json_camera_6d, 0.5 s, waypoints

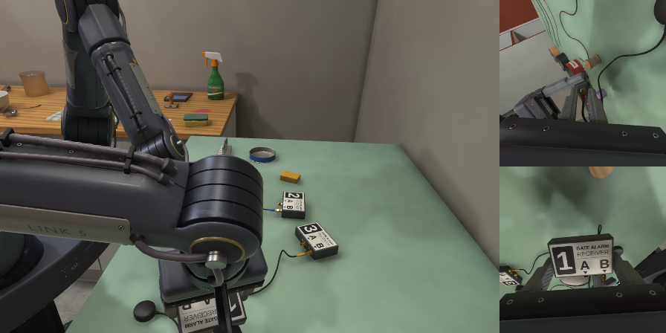R -55 176 442, -14 63 76, -95 13 -28, 84. L -95 152 458, 28 77 -58, 36 47 80, 15. Camera 467, 1 -89 -46
{"right": {"position": [-0.055, 0.176, 0.442], "rotation": [0.275, 0.763, -0.586, -0.951, 0.126, -0.283], "gripper": 0.084}, "left": {"position": [-0.095, 0.152, 0.458], "rotation": [-0.890, 0.433, 0.144, 0.360, 0.472, 0.805], "gripper": 0.015}}

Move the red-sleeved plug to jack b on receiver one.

{"right": {"position": [-0.055, 0.176, 0.442], "rotation": [0.276, 0.762, -0.586, -0.951, 0.126, -0.284], "gripper": 0.072}, "left": {"position": [-0.094, 0.153, 0.459], "rotation": [-0.938, 0.090, -0.334, -0.206, 0.629, 0.750], "gripper": 0.015}}
